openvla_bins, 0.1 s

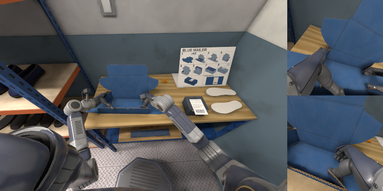R -6 61 674, -47 56 68, 2 -77 64, 36, tips 18 26 126, 18 77 123, 4 78 125, -12 79 122, -28 81 109. L -200 35 665, 85 24 47, 25 59 -77, 96, tips 18 37 106, 21 -130 107, 4 -131 108, -13 -131 104, -31 -124 84. Base. Camera 589, 0 -64 -77

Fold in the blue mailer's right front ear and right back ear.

146 127 129 128 128 128 121 129 127 126 128 128 127 128 128 128 128 128 128 128 128 128 128 128 128 128 128 128 255 128 128 128 128 128 128 128 128 128 128 128 128 128 128 128 128 128 128
